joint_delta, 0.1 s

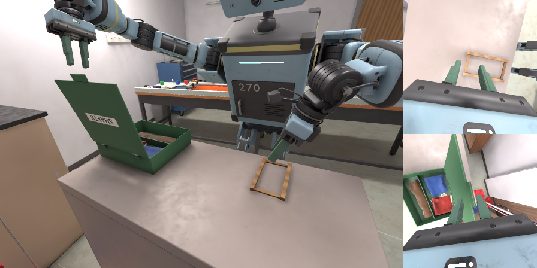R joints 146 49 -99 57 111 -93 -81, 615 -422 392, 29 25 -92, 95 -1 30, 31. L joints 122 46 -100 107 106 -62 -33, 486 129 151, -1 -42 -91, -100 1 0, 41. Torso joints 415. Base. Camera 943 169 420, -78 -45 -44, -48 88 -5

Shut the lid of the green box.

R493494504487500505487500 L500500500501500500501500 B500500500
